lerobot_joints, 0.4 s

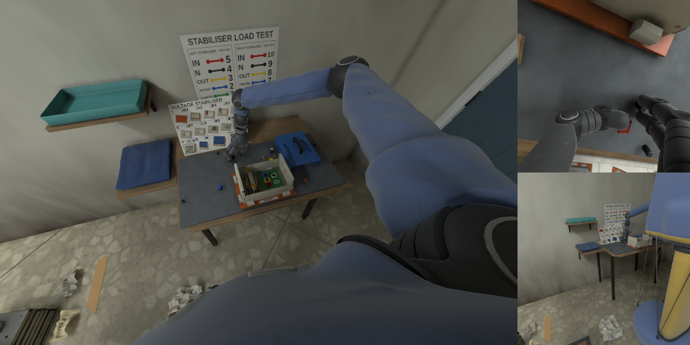R joints 86 28 -110 82 -63 5 40, 836 -123 809, -4 13 -99, -25 96 14, 23, tips 0 22 141, 15 67 178, -15 67 178. Torso joints 776. Base. Head -17 53. Camera 128 -27 1584, 58 -18 -80, -29 -96 0
{"j1.pos": 85.6, "j2.pos": 27.6, "j3.pos": -109.7, "j4.pos": 81.8, "j5.pos": -62.9, "j6.pos": 5.0, "j7.pos": 40.3, "grip.pos": 15, "thumb_x.pos": 0.0, "thumb_y.pos": 21.5, "thumb_z.pos": 140.8, "index_x.pos": 15.2, "index_y.pos": 66.9, "index_z.pos": 178.0, "middle_x.pos": -15.2, "middle_y.pos": 67.4, "middle_z.pos": 178.0, "t1.pos": 776.1, "forward.pos": 0.0, "left.pos": 0.0, "turn_left.pos": 0.0, "pan.pos": -17.1, "tilt.pos": 52.7}

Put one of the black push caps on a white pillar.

{"j1.pos": 85.2, "j2.pos": 27.3, "j3.pos": -110.0, "j4.pos": 81.6, "j5.pos": -62.7, "j6.pos": 4.1, "j7.pos": 40.4, "grip.pos": 14, "thumb_x.pos": 0.0, "thumb_y.pos": 21.4, "thumb_z.pos": 139.5, "index_x.pos": 15.2, "index_y.pos": 65.5, "index_z.pos": 177.9, "middle_x.pos": -15.2, "middle_y.pos": 63.7, "middle_z.pos": 178.6, "t1.pos": 775.6, "forward.pos": 0.0, "left.pos": 0.0, "turn_left.pos": 0.0, "pan.pos": -17.2, "tilt.pos": 52.7}
